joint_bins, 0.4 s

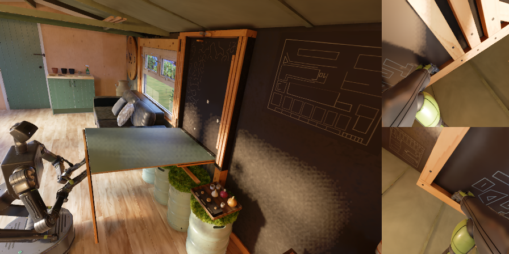R joints 21 36 -76 117 -117 -84 -73, 326 -122 811, -2 -3 100, 100 6 2, 96, tips 15 -36 106, 21 130 107, 4 135 106, -13 130 104, -30 124 85. L joints 27 33 -83 118 -113 -87 -79, 326 108 815, 0 4 100, -100 3 0, 96, tips 15 36 106, 21 -131 106, 4 -136 104, -12 -131 104, -31 -125 83. Torso joints 138. Base. Camera 400 -1579 1761, 49 79 -37, 87 -49 11

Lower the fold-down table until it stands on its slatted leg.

117 117 120 83 112 98 154 255 128 128 128 128 128 128 128 128 128 128 128 128 128 128 128 114 119 120 85 112 101 154 255 128 128 128 128 129 129 128 128 128 128 129 128 128 128 128 129 128 128 128
